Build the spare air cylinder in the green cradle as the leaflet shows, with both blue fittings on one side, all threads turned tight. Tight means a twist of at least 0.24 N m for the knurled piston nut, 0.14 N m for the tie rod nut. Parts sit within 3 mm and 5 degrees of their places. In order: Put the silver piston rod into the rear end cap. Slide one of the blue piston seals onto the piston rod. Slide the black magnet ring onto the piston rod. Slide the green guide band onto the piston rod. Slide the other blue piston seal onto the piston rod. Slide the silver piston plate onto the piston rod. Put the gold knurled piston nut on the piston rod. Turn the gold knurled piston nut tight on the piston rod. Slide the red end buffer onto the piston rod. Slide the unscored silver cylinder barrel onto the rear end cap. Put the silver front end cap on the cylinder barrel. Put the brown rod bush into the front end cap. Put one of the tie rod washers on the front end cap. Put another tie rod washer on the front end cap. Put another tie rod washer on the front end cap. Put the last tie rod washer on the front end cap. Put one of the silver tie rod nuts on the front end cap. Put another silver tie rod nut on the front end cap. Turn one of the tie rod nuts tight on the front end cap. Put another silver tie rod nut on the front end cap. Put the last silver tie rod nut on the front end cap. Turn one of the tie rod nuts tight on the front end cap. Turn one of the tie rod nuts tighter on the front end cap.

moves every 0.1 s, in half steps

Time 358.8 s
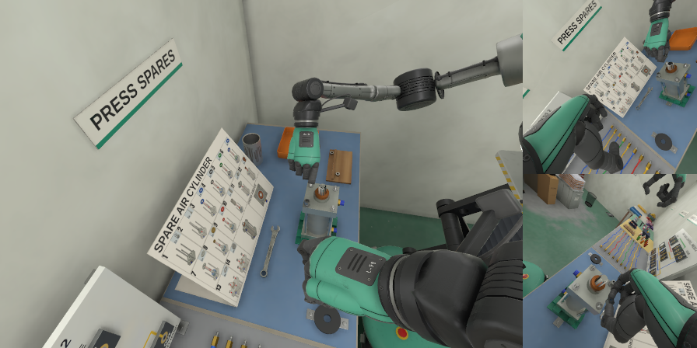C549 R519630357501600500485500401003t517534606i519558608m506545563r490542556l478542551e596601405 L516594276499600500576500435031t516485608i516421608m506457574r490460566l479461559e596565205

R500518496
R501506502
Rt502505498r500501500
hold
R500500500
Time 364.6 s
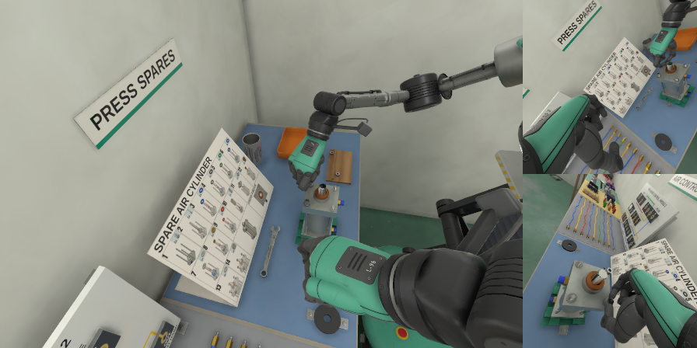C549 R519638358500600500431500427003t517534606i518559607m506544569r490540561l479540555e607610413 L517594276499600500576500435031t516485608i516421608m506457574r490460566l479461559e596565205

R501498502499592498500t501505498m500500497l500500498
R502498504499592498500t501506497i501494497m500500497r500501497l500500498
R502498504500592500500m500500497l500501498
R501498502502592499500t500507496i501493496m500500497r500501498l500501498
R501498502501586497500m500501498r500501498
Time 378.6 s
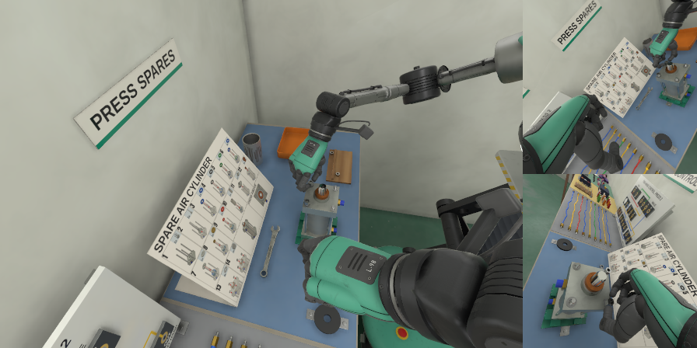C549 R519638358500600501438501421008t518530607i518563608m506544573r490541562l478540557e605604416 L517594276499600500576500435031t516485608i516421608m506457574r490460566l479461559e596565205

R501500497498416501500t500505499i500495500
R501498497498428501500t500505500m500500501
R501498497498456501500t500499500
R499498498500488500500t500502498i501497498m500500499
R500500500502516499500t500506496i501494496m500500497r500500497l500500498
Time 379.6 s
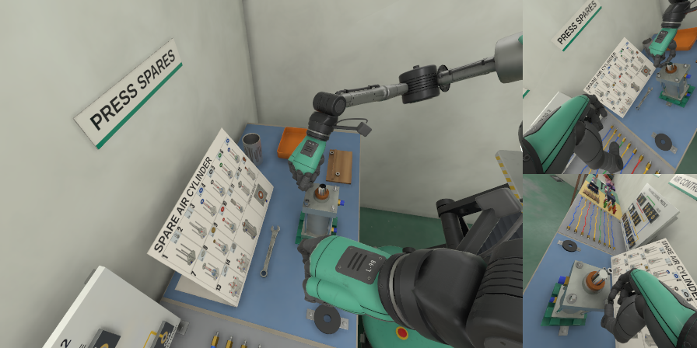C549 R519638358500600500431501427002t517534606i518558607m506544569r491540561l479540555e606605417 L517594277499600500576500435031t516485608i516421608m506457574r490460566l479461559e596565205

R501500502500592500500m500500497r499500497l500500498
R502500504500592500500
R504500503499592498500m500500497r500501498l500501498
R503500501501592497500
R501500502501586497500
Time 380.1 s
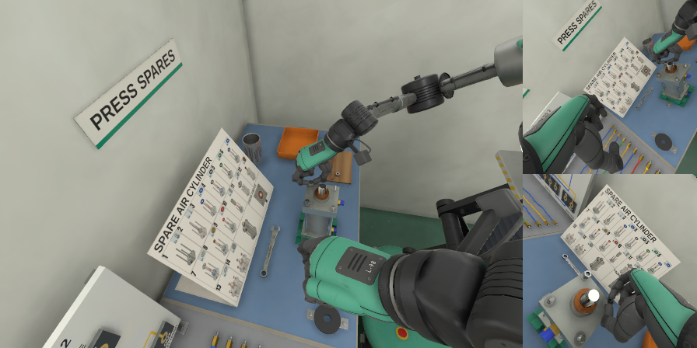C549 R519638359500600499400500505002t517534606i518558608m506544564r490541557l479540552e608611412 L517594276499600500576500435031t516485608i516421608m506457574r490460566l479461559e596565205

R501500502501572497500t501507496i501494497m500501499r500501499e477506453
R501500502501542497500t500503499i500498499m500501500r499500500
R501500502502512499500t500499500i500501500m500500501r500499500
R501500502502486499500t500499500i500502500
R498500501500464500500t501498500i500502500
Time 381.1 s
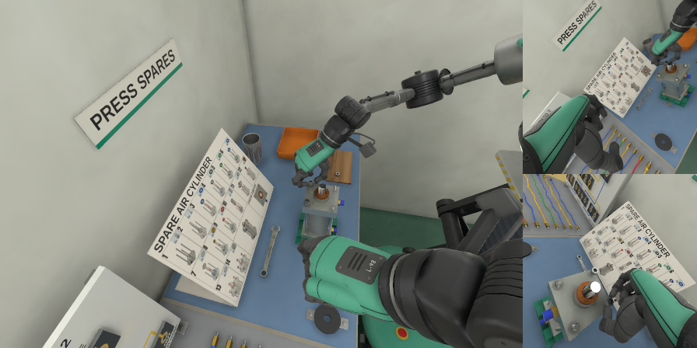C549 R519638359500600501407500463009t518529607i518562608m506543566r490540558l478540553e608607417 L517594277499600500576500435031t516485608i516421608m506457574r490460566l479461559e596565205

R499500498498406501500m500500506
R499498498498406501500m500500505r500500503l500500502
R498498496498408501500t500503499i500497500m500500504r500499505l501500505
R500498496497416499500t500505499i501495500
R500498496497428499500
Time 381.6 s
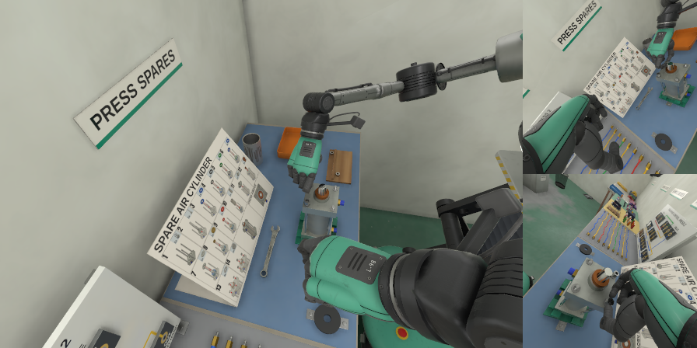C549 R519638358501600501466501406005t518532607i518561608m506543574r490540565l479539559e600600413 L517594277499600500576500435031t516485608i516421608m506457574r490460566l479461559e596565205

R500498496498456501500t500499500i500497500l500500501
Rt500502498i500498498m500500499r500501499l500500499
Rt500506497i500495497m500500497r500500497l500500497
Rt500509496i501493496
R500500500500504500500t501508496m500500497r500500497l501500497
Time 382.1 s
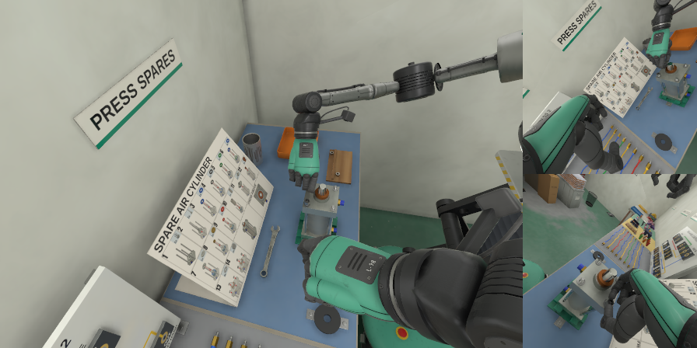C549 R519638358500600500485500401003t517533606i518558607m506543572r490540564l479539557e597598410 L517594277499600500576500435031t516485608i516421608m506457574r490460566l479461559e596565205

R500500500500518500500t501510495i501492496m500500497r500500497
R501500502500536500500m500500497r500500497l501501498
R501500502502560499500m500500497r500500497l500500498
R502500504502582499500m500500497r500500497l500500498
R502500504502590499500
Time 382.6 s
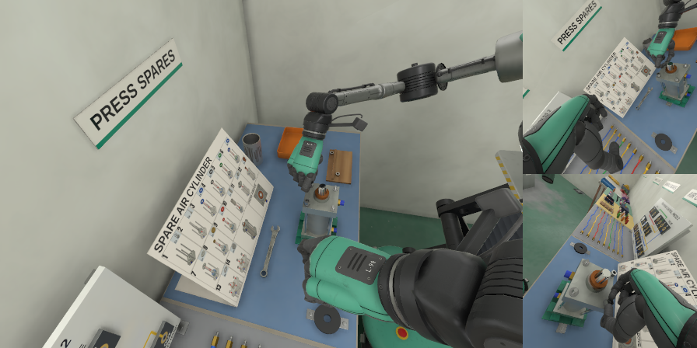C549 R518638358500600500445500417002t518534606i518558607m507544567r491540559l479540554e604603417 L517594276499600500576500435031t516485608i516421608m506457574r490460566l479461559e596565205

R502500504500592500500t500509496m500500497r500501498l500501498
R502500504500592500500
R504500503501592497500
R504500503501592497500m500501498r499501499l500501499
R502500504502592499500
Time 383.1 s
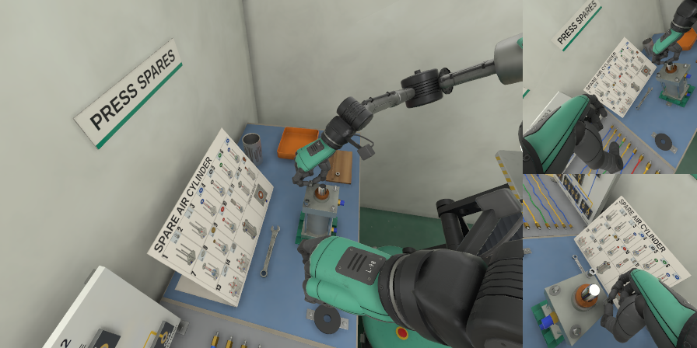C549 R519638359500600499401500487002t518534606i518558607m507544564r490541557l479541552e608608416 L516594276499600500576500435031t516485608i516421608m506457574r490460566l479461559e596565205

R503500501502586499500e479512453
R503500501501572497500t500506497i501493497r500501499
R501500502501542497500t500502499i500497499r501500500
R501500502502512499500t500499500i500501500
R501500502502486499500t500499500r500499501
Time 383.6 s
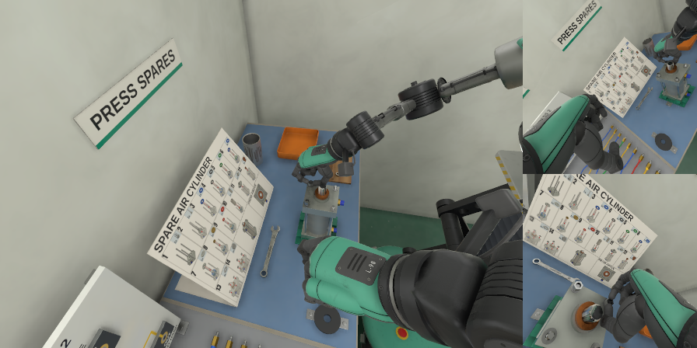C549 R519638359500600500407500537003t518533607i518558608m507545562r491541557l478542551e604610407 L516594276499600500576500435031t516485608i516421608m506457574r490460566l479461559e596565205

R499500503500464500500t500498500i500502500
R498500501500438500500t500497501i500503500
R497500499500418500500t500497500
R497498499498410501500t500499500i500502500m500499503r500500502l500499501
R499498498498408501500m500499506l500498503
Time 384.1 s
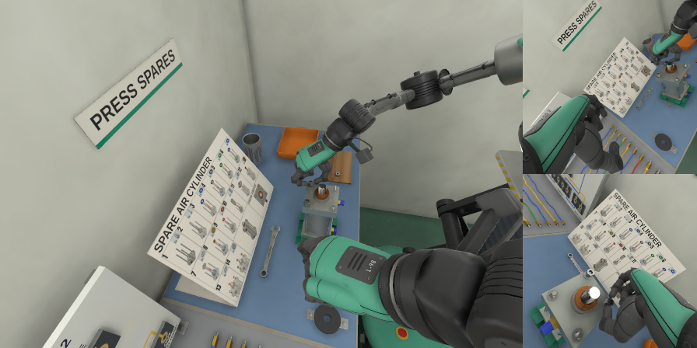C549 R519638359501600501402501479008t518530607i518562608m507544563r490541558l478541552e608608416 L517594277499600500576500435031t516485608i516421608m506457574r490460566l479461559e596565205

R499498498498408501500i499501500r500501504l500498506
R499498498496408502500m500500506r500500504
R498498496496406502500m500500506
R498500496498408501500t499503500i500497500m500500505r500499505l501500503
R498498496498416501500t499505500i500495500
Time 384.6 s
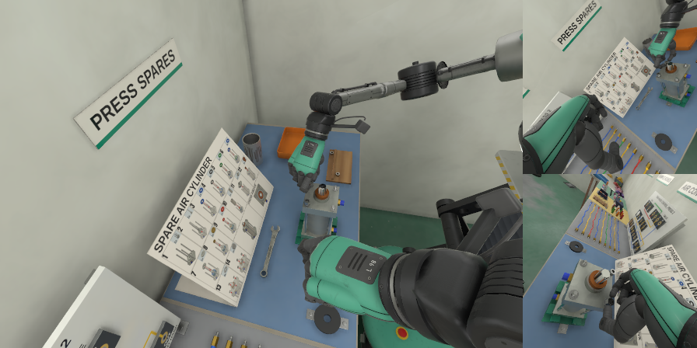C549 R519638358500600501452501412007t518531607i518563608m507543573r491540564l478539558e602601416 L517594277499600500576500435031t516485608i516421608m506457574r490460566l479461559e596565205

R500498496498428501500i501495500
R501498497498456501500t500500499i500500499
R499498498500488500500t500503497i500498498m500500499r500500499l500500499
R500500500500516500500t501507495i501494496m500500497r500500497l500500497
R500500500500536500500t501509495i502492496
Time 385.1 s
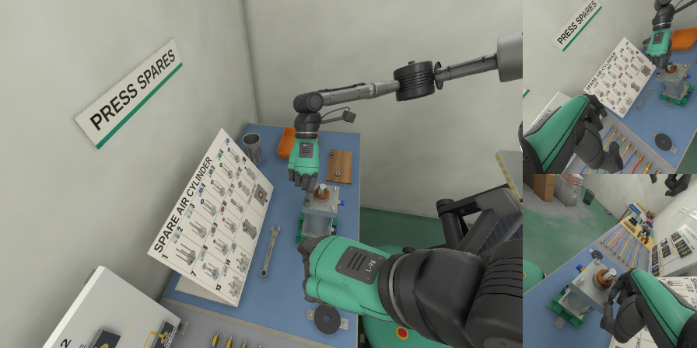C549 R519638358500600500480500402003t518533606i518559607m507543572r491540565l479539558e598599412 L516594277499600500576500435031t516485608i516421608m506457574r490460566l479461559e596565205

R501500502502560499500t501508496m500500497r500500497l501500497
R501498502502582499500i501493497m500500497r500500497
R504500503500592500500t501509496i501492496m500500497l501501498
R504500503500592500500m500500497r499500497l500500498
R503500501501592497500m500500497l500500498
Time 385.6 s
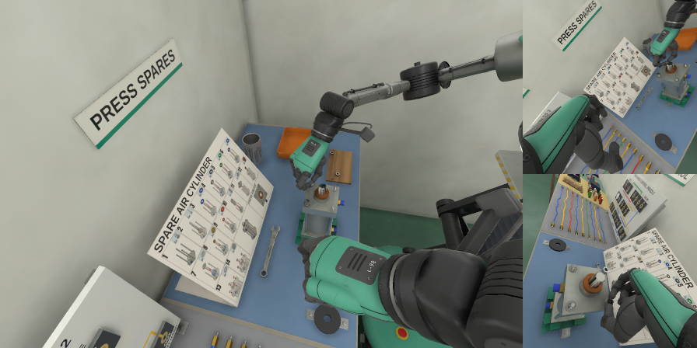C549 R519638359500600500420500440003t518534606i519559607m507543568r490540561l479540555e607604419 L517594276499600500576500435031t516485608i516421608m506457574r490460566l479461559e596565205

R503500501501592497500m500500497r500500497l500500498
R503500501500592500500e495516476
R503500501502592499500m500501498r500501498l500501498
R503500501502586499500
R503500501502574499500t501506497i501493497
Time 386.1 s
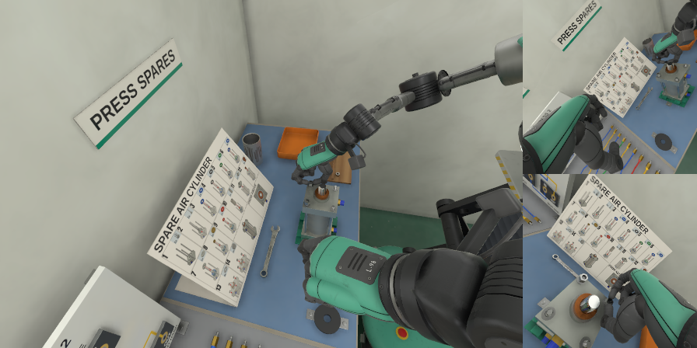C549 R519638359500600499402500519003t518534606i519559607m507544564r490540557l479541552e605608412 L517594276499600500576500435031t516485608i516421608m506457574r490460566l479461559e596565205

R501500502502544499500t500502499i500498499m500499500l500500501
R501500502502512499500t500499500i500501500m500499501r500499501l500499501
R501500502502486499500t500498500
R498500501500464500500t500498500i500502500
R498498501500440500500t500498500i500502500
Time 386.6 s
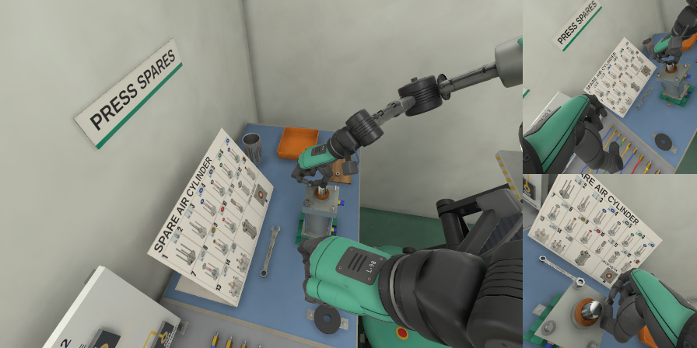C549 R519638359500600500403500525005t518532606i519560607m507543565r490539558l478540553e605609410 L517594276499600500576500435031t516485608i516421608m506457574r490460566l479461559e596565205

R498498501498420501500e517480552
R497498499499410503500i500502500m500500503r500500502l501500502
R499500498499406503500i499501500m500500506r500500503l501498503
R499498498498408501500i499501500m500500506r500499503l500499505
R499498498498408501500m500500506r500501504
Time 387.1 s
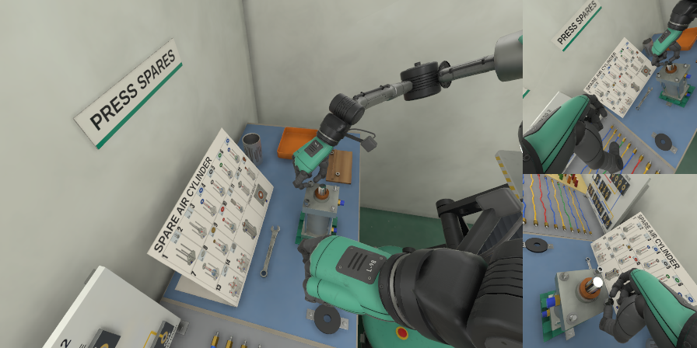C549 R519638359500600501415501447008t518530606i518563607m507543570r490539561l479538556e607603420 L517594277499600500576500435031t516485608i516421608m506457574r490460566l479461559e596565205

R498500496498408501500r500501504l500501503
R498500496498408501500t499503500i500498500r500501504l501501502
R501500497498416501500t500505500i501496500
R501498497498428501500i501496500l500500501
R499498498498456501500t500498500i500496500
